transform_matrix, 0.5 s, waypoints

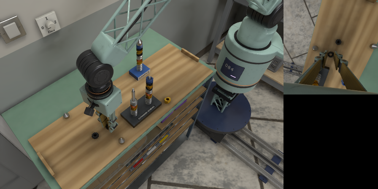R 934 -146 55, 0 0 -100, 19 -98 0, 28. Camera 1145 269 858, -42 -43 -80, -72 69 0
matrix: 0.982 0.189 0.000 0.934 0.189 -0.982 -0.001 -0.146 0.000 0.001 -1.000 0.055; gripper: 0.028

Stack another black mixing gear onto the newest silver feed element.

matrix: 0.999 0.043 0.001 0.860 0.043 -0.999 0.000 -0.131 0.001 0.000 -1.000 0.236; gripper: 0.021
